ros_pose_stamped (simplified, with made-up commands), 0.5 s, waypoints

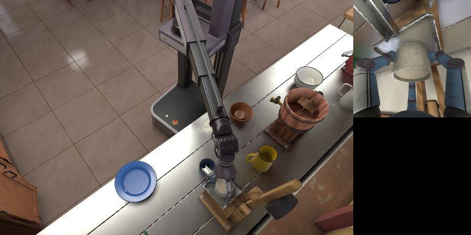R 625 728 148, 24 30 -92, -39 90 19, 73, tips 0 -45 146, 38 22 147, -38 22 146. Camera 981 781 1186, -39 -36 -84, -67 75 -1
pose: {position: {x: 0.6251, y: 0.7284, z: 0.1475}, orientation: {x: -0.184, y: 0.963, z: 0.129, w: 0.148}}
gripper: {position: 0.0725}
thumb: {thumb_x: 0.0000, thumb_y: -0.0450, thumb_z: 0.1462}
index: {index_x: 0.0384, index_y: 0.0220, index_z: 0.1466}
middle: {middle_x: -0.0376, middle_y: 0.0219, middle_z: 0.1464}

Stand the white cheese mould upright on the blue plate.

pose: {position: {x: 0.6242, y: 0.7282, z: 0.1792}, orientation: {x: -0.184, y: 0.963, z: 0.129, w: 0.149}}
gripper: {position: 0.0576}
thumb: {thumb_x: 0.0000, thumb_y: -0.0311, thumb_z: 0.1436}
index: {index_x: 0.0217, index_y: 0.0132, index_z: 0.1428}
middle: {middle_x: -0.0206, middle_y: 0.0112, middle_z: 0.1424}
